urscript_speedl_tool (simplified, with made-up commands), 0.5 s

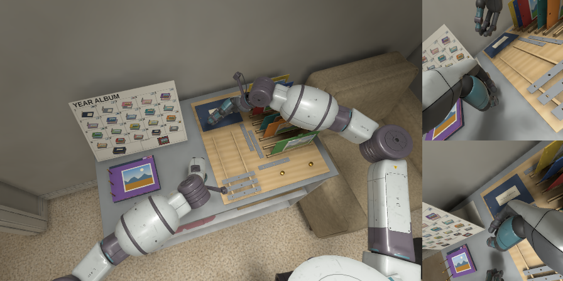R 2 904 544, -79 45 -41, 11 77 63, 13, tips 21 41 154, 30 74 155, 6 75 155. L -49 1008 328, 0 100 1, 12 1 -99, 13, tips 21 -41 153, 30 -75 155, 6 -74 154. Base. Camera 1080, 0 90 44, 100 0 0

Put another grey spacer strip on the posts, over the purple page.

right: speedl(in_tool([-0.021, 0.046, -0.235, -0.03, 0.09, -0.38]), a=5)
right: rq_move(228)
right: set_thumb([0.000, 0.000, 0.000])
right: set_index([0.000, 0.000, 0.000])
right: set_middle([0.000, 0.000, 0.000])
left: speedl(in_tool([0.215, 0.017, 0.019, 0.00, 0.01, -0.27]), a=5)
left: rq_move(227)
left: set_thumb([0.000, 0.000, 0.000])
left: set_index([0.000, 0.000, 0.000])
left: set_middle([0.000, 0.000, 0.000])
set_base([0.000, 0.000, 0.000])
